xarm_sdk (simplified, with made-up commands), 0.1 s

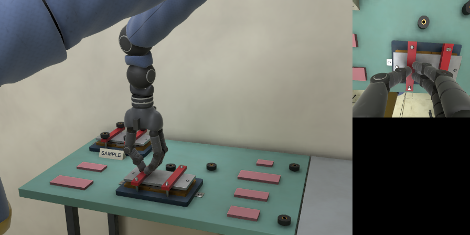R 611 33 870, 0 0 -100, 47 -88 0, 0, tips 0 -10 177, 15 12 178, -15 12 178. Base. Camera -56 -875 1376, 62 72 -31, 75 -66 -2
arm.set_servo_cartesian([610.5, 32.6, 869.8, -179.9, 0.0, 28.0])
arm.set_gripper_position(0)
arm.move_thumb(0.0, -10.4, 176.9)
arm.move_index(15.2, 12.0, 178.1)
arm.move_middle(-15.2, 11.9, 178.5)
base.move(0.0, 0.0, 0.0)

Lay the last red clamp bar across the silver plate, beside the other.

arm.set_servo_cartesian([610.4, 32.6, 869.6, -179.9, 0.0, 28.0])
arm.set_gripper_position(71)
arm.move_thumb(0.0, -21.4, 175.9)
arm.move_index(15.2, 23.0, 177.6)
arm.move_middle(-15.2, 22.4, 177.9)
